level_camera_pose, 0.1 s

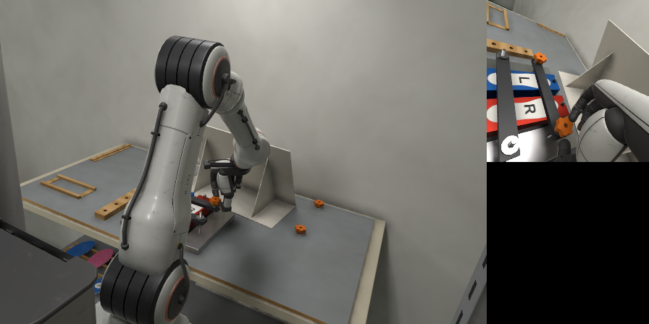R -10 595 1036, -1 100 3, -35 -3 93, 22, tips 24 36 155, 24 96 156, 9 62 105, -14 57 94, -30 56 84. Base. Camera 683, 4 39 92, 99 -11 0
R497649509499600503465497593022t500500500i500500500m500500500r500500500l500500500 B500500500

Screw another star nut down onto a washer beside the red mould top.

R495649508499600503465497594021t501501499m500500499r500500499l501500499
